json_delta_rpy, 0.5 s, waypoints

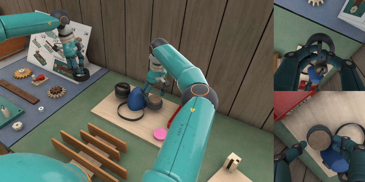R 636 -122 86, 1 -1 -100, -73 69 -1, 59, tips 0 -38 145, 12 38 147, -12 38 147. L 620 225 152, 5 -17 -98, 99 11 3, 3, tips 0 10 144, 12 -10 146, -12 -9 146. Base. Camera -50 -249 691, 73 23 -64, 31 -95 2

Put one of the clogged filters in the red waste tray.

{"right": {"position": {"x": 0.0, "y": 0.0, "z": -9.0}, "rotation": {"roll": -0.1, "pitch": -0.1, "yaw": 0.1}, "grip": 0.43, "thumb": {"thumb_x": 0.0, "thumb_y": 2.6, "thumb_z": 0.4}, "index": {"index_x": 0.0, "index_y": -2.3, "index_z": 0.0}, "middle": {"middle_x": 0.0, "middle_y": -3.5, "middle_z": 0.0}}, "left": {"position": {"x": -0.3, "y": -0.3, "z": -0.1}, "grip": 0.00, "thumb": {"thumb_x": 0.0, "thumb_y": -37.1, "thumb_z": -26.6}, "index": {"index_x": 0.0, "index_y": 33.0, "index_z": -20.0}, "middle": {"middle_x": 0.0, "middle_y": 31.6, "middle_z": -19.5}}, "base": {"forward": 0.0, "left": -0.1, "turn_left": 0.0}}
